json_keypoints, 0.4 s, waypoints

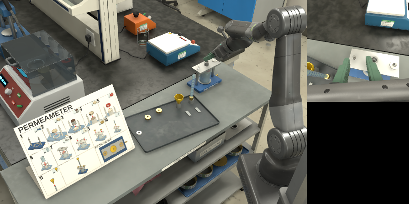R 640 190 204, 44 54 -72, 78 -63 0, 33. Base. Camera -778 572 1140, 76 -6 -65, -7 -100 1
{"arm": {"points": [587.7, 125.1, 290.4, 619.8, 206.9, 204.4, 661.0, 173.4, 204.4]}, "base": [0.0, 0.0, 0.000]}

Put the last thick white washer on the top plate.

{"arm": {"points": [507.9, 224.9, 291.4, 509.3, 314.9, 205.9, 568.7, 290.8, 205.4]}, "base": [0.0, 0.1, 0.000]}
